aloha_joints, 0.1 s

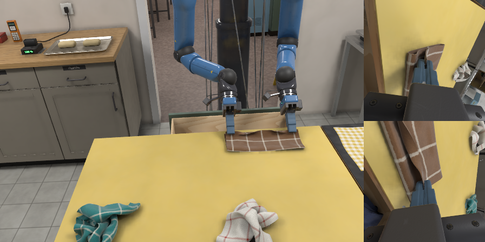R joints -33 -15 110 -32 -55 -46, 469 -82 830, 76 -2 -65, 65 -2 76, 2. L joints -16 -19 113 -15 -45 110, 476 147 827, 76 -2 -65, 65 -3 76, 3. Torso joints 681. Base. Camera 1492 -210 1547, -84 -4 -54, -1 100 -7
[-0.276, -0.336, 1.964, -0.264, -0.793, 1.913, 0.03, -0.567, -0.269, 1.920, -0.555, -0.956, -0.809, 0.03, 0.681, 0.000, 0.000, 0.000]

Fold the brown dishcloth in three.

[-0.276, -0.335, 1.949, -0.268, -0.779, 1.919, 0.00, -0.572, -0.272, 1.901, -0.573, -0.933, -0.786, 0.00, 0.681, 0.000, 0.000, 0.000]
